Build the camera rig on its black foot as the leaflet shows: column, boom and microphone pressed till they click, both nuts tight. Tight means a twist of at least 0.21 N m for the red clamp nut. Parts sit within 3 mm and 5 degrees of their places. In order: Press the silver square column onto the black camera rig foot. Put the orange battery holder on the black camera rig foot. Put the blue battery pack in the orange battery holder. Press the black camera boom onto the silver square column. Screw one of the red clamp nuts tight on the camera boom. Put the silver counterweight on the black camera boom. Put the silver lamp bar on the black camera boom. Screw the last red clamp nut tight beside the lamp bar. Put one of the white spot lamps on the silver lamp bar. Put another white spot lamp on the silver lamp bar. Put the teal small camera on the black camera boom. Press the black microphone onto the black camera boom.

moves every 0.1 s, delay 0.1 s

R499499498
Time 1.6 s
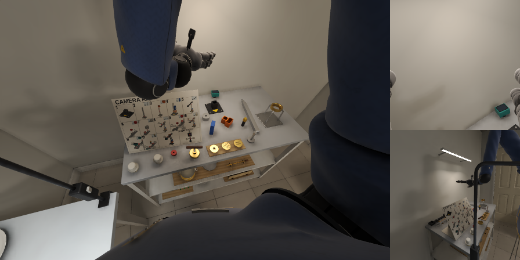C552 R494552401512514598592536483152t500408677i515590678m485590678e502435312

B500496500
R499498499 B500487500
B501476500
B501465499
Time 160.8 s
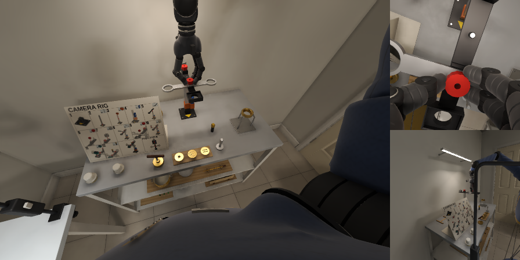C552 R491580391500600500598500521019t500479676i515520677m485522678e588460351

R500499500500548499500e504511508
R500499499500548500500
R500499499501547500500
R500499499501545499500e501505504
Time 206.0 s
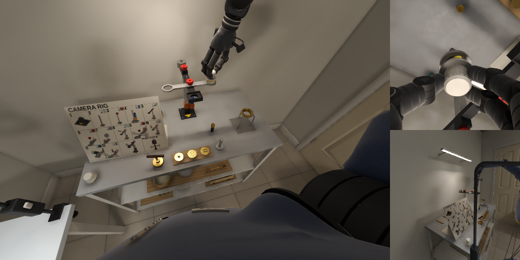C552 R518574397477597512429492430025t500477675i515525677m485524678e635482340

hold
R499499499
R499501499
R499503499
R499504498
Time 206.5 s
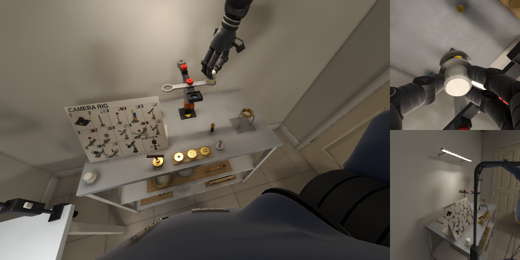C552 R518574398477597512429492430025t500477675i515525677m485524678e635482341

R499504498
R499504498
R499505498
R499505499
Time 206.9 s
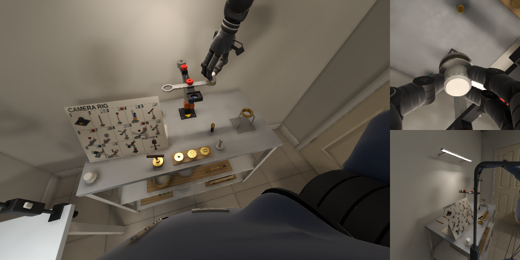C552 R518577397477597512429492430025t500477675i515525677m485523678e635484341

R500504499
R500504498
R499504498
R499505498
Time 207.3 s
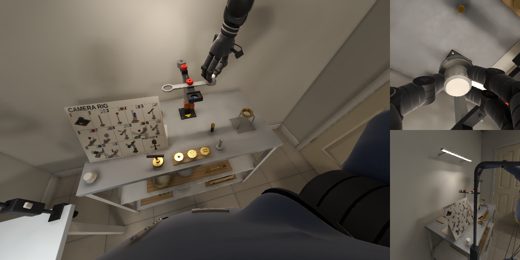C552 R518579398477597513429492430025t500477675i515525677m485524678e635485342

R499506499
R499499499
Ri500482494m500479493
hold
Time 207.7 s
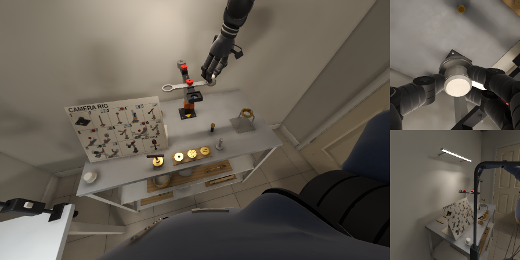C552 R518579398477597512429492430025t500477675i515525677m485524678e635485342

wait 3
R499499498t500516494i500488496m500486495
R499498498t500504499i500497499m500496499
Rt500499500i500501500m500501500
Rt500498500i500502500m500502500
Rt500497500i500503500m500503500
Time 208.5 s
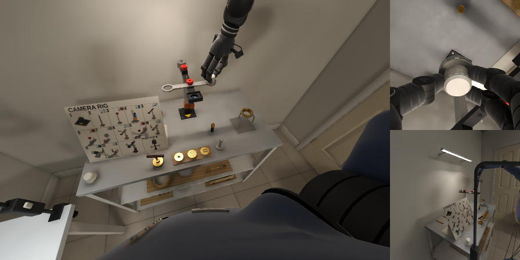C552 R518579397477597512429492430028t500475676i515526678m485526678e635485342

Rt500495500i500505500m500506500
Rt500492500i500507500m500508499
Rt500493501i500504501m500505500
hold
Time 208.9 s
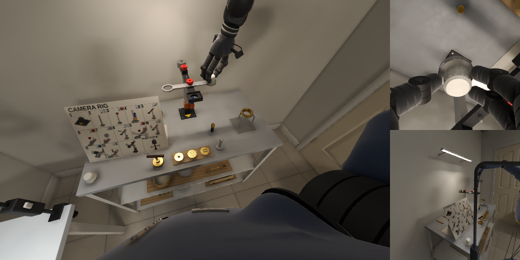C552 R518579397477597512429492430042t500468676i515532678m485532678e635485342

R499498499t500494500i500504500m500504500
R499494499t500489500i500510500m500510500
R500488497
R499478493501498500500
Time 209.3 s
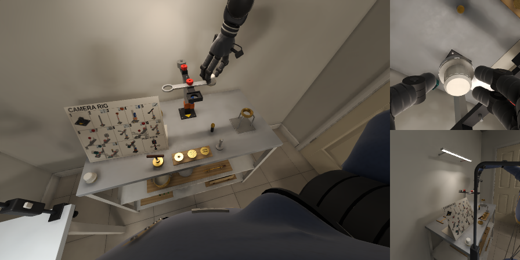C552 R518577397477597512429492430061t500457676i515541678m485541678e635484341

R495470487501496500500
R487470477500494500500e497485492
R477476469500492500500e492483494
R467488466501490500500
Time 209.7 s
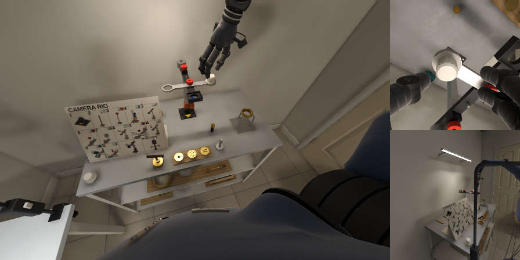C552 R514567390476596512434493425065t500455676i515543678m485543678e634478338

R461499466501490500500
R458507468500490500500e476493514
R456511469500489500500e473493516
R456514469500489501500e471496518
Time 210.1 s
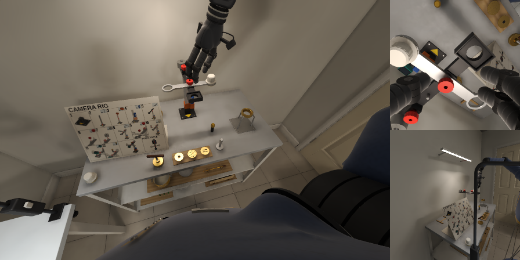C552 R498567376475596510446495416065t500455676i515543678m485543678e622472343

R456515470500489501500e470499520
R456517471501489501500e467500521
R455517472501489502500e465501520
R456517472500489502500e463501519
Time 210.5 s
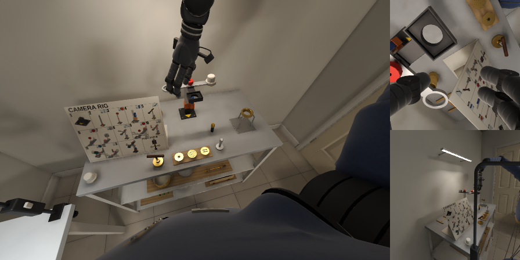C552 R479574364474596507460496408065t500455676i515543678m485543678e605470352

R457518471500489501500e461502520
R456518471501490501500e458504520
R456519471501490502500e457506518
R456519472500489502500e456507517
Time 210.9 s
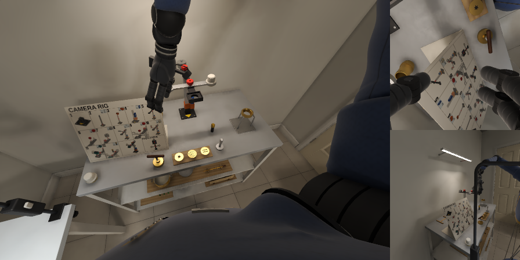C552 R458583350472596503477497403065t500455676i515543678m485543678e585469360

R456519473500489502500e454508517
R457520473501489502500e452509515
R457521473501490502500e451511513
R457522474501490501500e450514512
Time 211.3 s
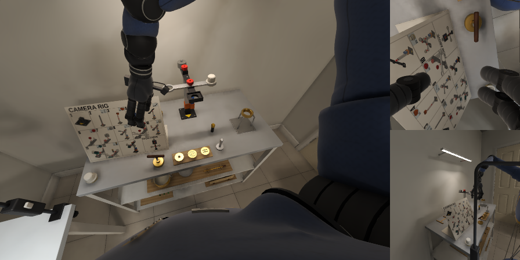C552 R442591340471596500492497400065t500455676i515543678m485543678e562471365

R456522474500489501500e449516511
R456523475500489502500e450516509
R457524476501490502500e451517507
R458526476501490502500e451520506
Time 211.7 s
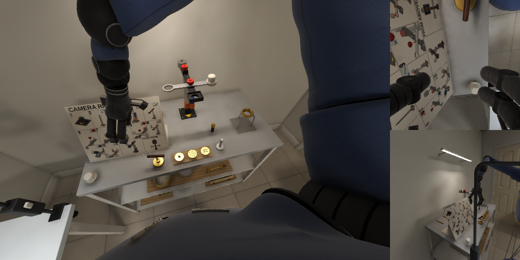C552 R421603328471595495509498400065t500455676i515543678m485543678e538477368

R457526477501489502500e451522504
R457527479501489502500e452522502
R457528479500490502500e453524500
R458528480500490502500
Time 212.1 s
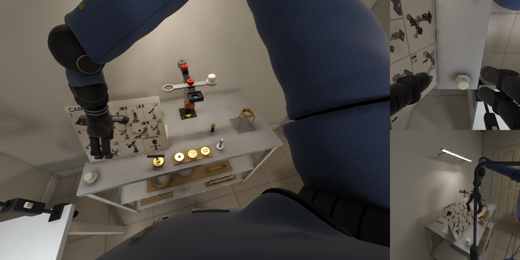C552 R405613320470595492524499403065t500455676i515543678m485543678e516485368

R459529481501490502500
R458530482501492501500e453526494
R458531482501495501500e454526492
R460530483501497501500e458526491
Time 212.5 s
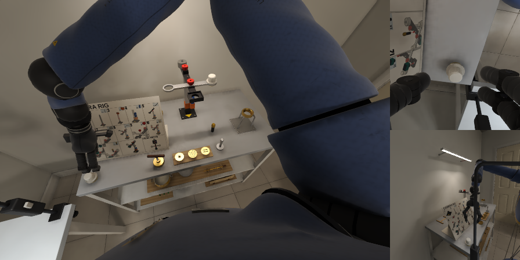C552 R385628311471595488537499407065t500455676i515543678m485543678e495496365

R465528485e463525491
R473521489500499501500e473520493
R482512493
R492505496
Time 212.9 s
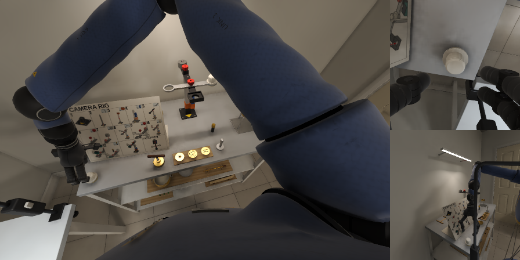C552 R373637306471595487539499408065t500455676i515543678m485543678e482504361

R499501499
hold
hold
hold
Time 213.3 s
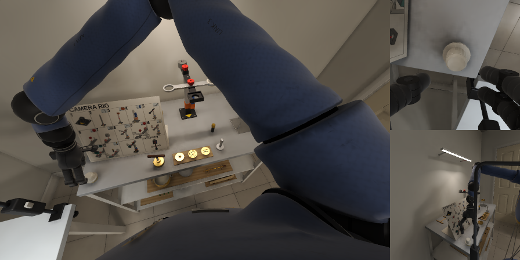C552 R372638306470595487539500408065t500455676i515543678m485543678e482505361

hold
R501499500
hold
R501499500
hold
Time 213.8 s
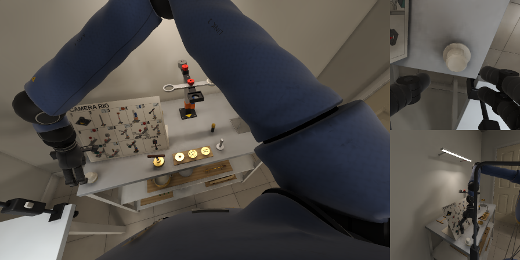C552 R372638306470595487539500408065t500455676i515543678m485543678e482505361

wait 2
R499508499t500505500i500495500m500495500
R499518499500500501500
R499526498i500495500m500495500
R500527498t500505500i500495500m500495500e492519501
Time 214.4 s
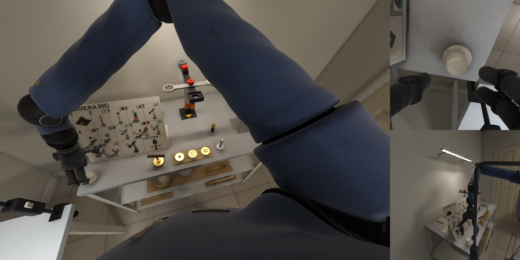C552 R372644306470594487539500408057t500459676i515539678m485539678e480511363

R500520498i500495500m500495500
R500511498t500504500i500495500m500495500
R501504499501500500500t500504500i500495500m500495500
R501500500t500505500i500495500m500495500
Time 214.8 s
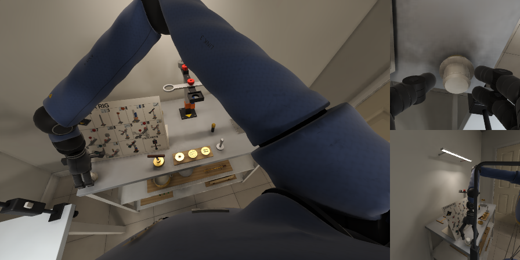C552 R372652306470594487539500408046t500465676i515533678m485533678e478514362

Rt500504500i500495500m500495500
Rt500504500i500495500m500495500
Rt500504500i500495500m500495500
Rt500504500i500499500m500495500
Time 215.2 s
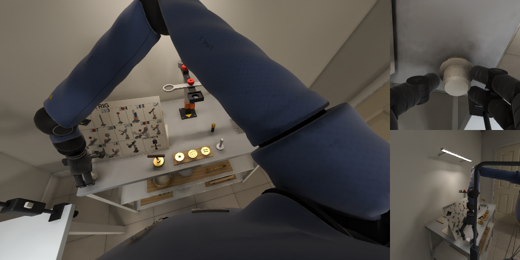C552 R372652306470595488539500408036t500469676i515528678m485528678e478514362

Rt500504500i500501500m500495500
Rt500499500m500495500
Rm500499500
Rt500509498i500492498m500494498
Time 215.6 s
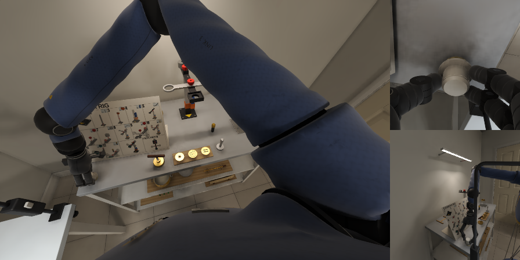C552 R372651306470595488539500408032t500471677i515528678m485523678e478514362

Rt500517495i500487496m500489496
Rt500513496i500490497m500491497
Rt500513495i500488496m500489496
Rt500515495i500488497m500486495
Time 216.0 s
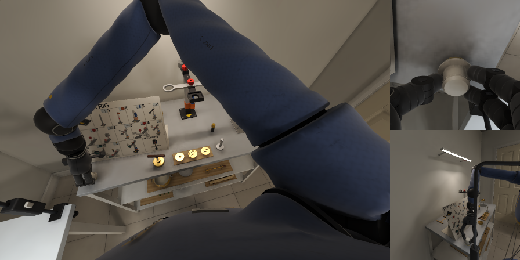C552 R372651306470595488539500408027t500474676i515524677m485523678e478514362

Rt500518493i500487496m500484494
Rt500520492i500485495m500482493
Rt500524490i500482494m500479492
R500497499
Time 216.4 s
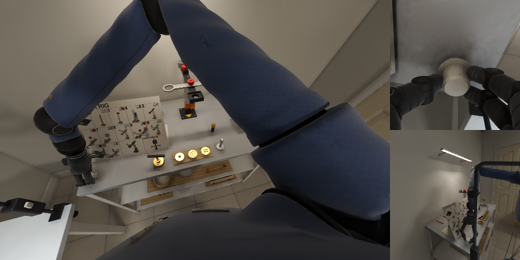C552 R372651306470595488539500408025t500475675i515523677m485522678e478514362

R500492500t500524490i500482494m500478491
R503482502500502500500
R507473506500504500500
R515465512500507500500
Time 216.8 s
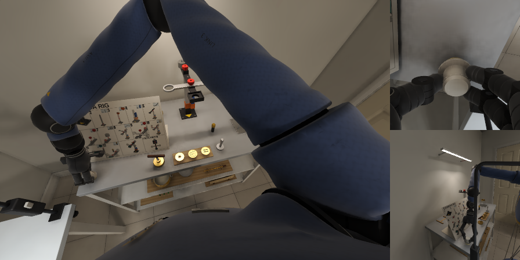C552 R373646307470595488537500407025t500475675i515523677m485522678e482509363

R522462519500511500500e532473509
R529463523500513500500e537473510
R534466524500513499500e541475511
R537468524499513499500e544478511
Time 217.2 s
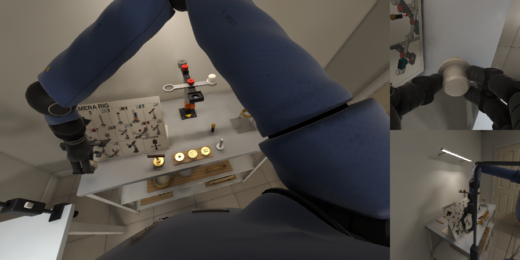C552 R383631316468594494521501402025t500475675i515523677m485522678e497498367

R538470524499513499500e545479509
R539471525500514498500e545479507
R539471525500514498500e545480505
R539472526500513499500e547480504
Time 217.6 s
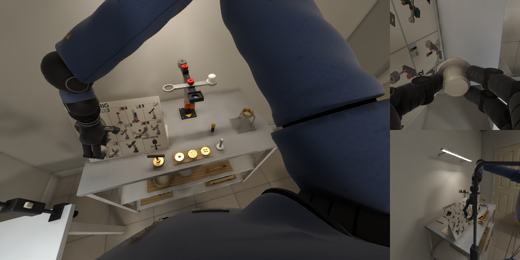C552 R402616328468595500498500400025t500475675i515523677m485522678e517488370

R538472526500513499500e547482503
R538472526500514499500e546482500
R537472526499514498500e545483498
R535471527499514498500e545483496
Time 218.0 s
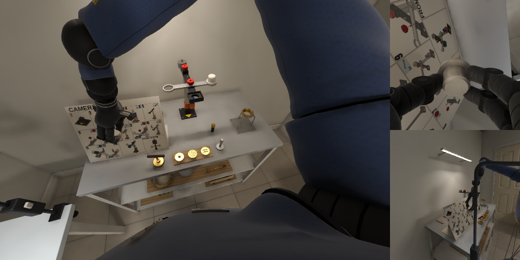C552 R417606339468595506480499402025t500475675i515523677m485522678e538479370

R535470527500513499500e545484494
R534469528500513499500e544485492
R533469528500514499500e542486491
R532469528500514499500e540487490
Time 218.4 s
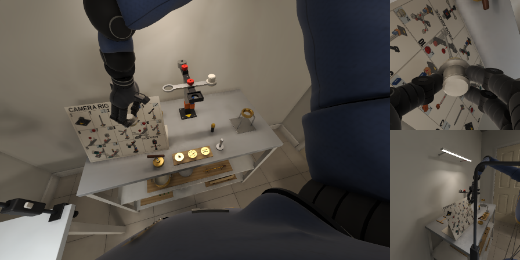C552 R433593352471595511461498408025t500475675i515523677m485522678e558472366

R532468529500514498500e538488489
R531467530499514498500e537489488
R529467530499513499500e535489486
R528469529500513499500
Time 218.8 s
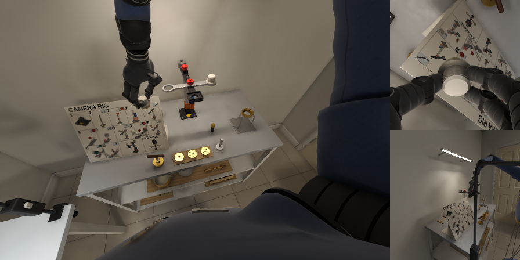C552 R447579365474595515442497418025t500475675i515523677m485522678e574467360

R525473527500512499500
R519481520500509499500
R512489512500506499500
R505495505501503499500
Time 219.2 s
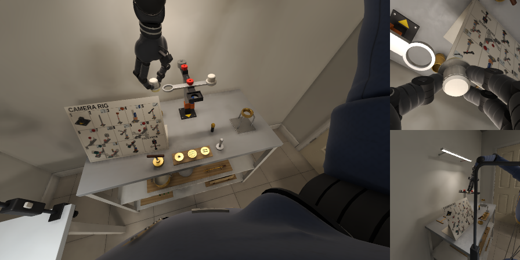C552 R457570375477596518431497428025t500475675i515523677m485522678e583465357

hold
hold
hold
hold
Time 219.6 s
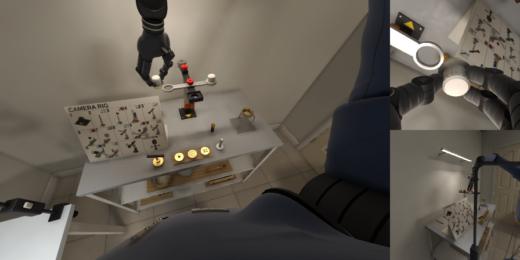C552 R458569376478596519429498429025t500475675i515523677m485522678e583465357

hold
R498499498
hold
R498499498
hold
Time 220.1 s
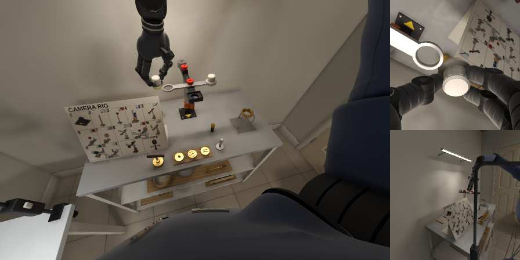C552 R458569376478596519429498429025t500475675i515523677m485522678e583465357

hold
R504499502499501500500
R509501507498501500500
R515502512497501500500e517508501
R518503515496501500500e520509501
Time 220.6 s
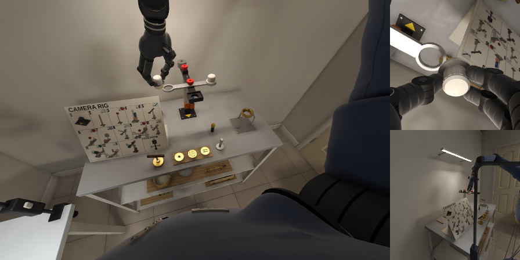C552 R461570379478596517429496430025t500475675i515523677m485522678e587467357

R516504513497500500500
R512505510498500500500
R505505504
R501504500
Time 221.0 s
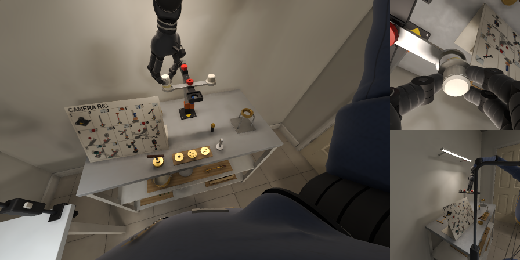C552 R467572384478597513428493431025t500475675i515523677m485522678e592470358

R499502498
hold
hold
hold
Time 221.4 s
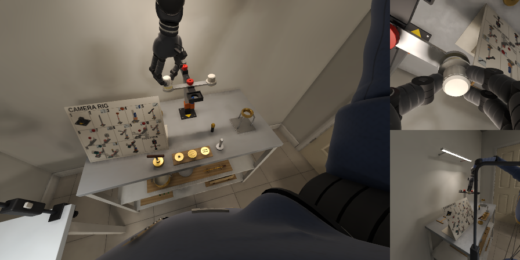C552 R468574384478597513428493431025t500475675i515523677m485522678e592471358

R499500499
R499502499
R499504499
R499505498
R499505498
